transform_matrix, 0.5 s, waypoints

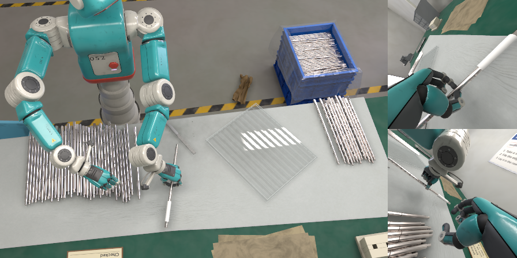R 473 -2 94, 2 42 -91, 61 71 35, 11, tips 11 16 72, 11 46 73, 4 29 50, -7 26 44, -14 26 39. L 482 162 38, 3 -1 -100, -24 -97 0, 1, tips 13 -22 73, 13 -36 74, 4 -29 43, -7 -28 38, -15 -27 35. Camera 1006 122 1181, -53 10 -84, 15 99 2
right matrix: -0.789 0.614 0.024 0.473 0.565 0.709 0.422 -0.002 0.242 0.347 -0.906 0.094; gripper: 0.011; thumb: 0.011 0.016 0.072; index: 0.011 0.046 0.073; middle: 0.004 0.029 0.050; ring: -0.007 0.026 0.044; little: -0.014 0.026 0.039
left matrix: 0.969 -0.243 0.033 0.482 -0.243 -0.970 -0.008 0.162 0.034 -0.001 -0.999 0.038; gripper: 0.001; thumb: 0.013 -0.022 0.073; index: 0.013 -0.036 0.074; middle: 0.004 -0.029 0.043; ring: -0.007 -0.028 0.038; little: -0.015 -0.027 0.035

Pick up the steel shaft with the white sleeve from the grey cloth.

right matrix: -0.789 0.614 0.025 0.473 0.565 0.709 0.422 -0.001 0.242 0.347 -0.906 0.094; index: 0.011 0.045 0.073; middle: 0.004 0.028 0.049
left matrix: 0.970 -0.189 0.150 0.406 -0.186 -0.982 -0.034 0.132 0.154 0.005 -0.988 0.039; gripper: 0.000; thumb: 0.013 -0.027 0.070; index: 0.013 -0.031 0.071; little: -0.014 -0.027 0.035
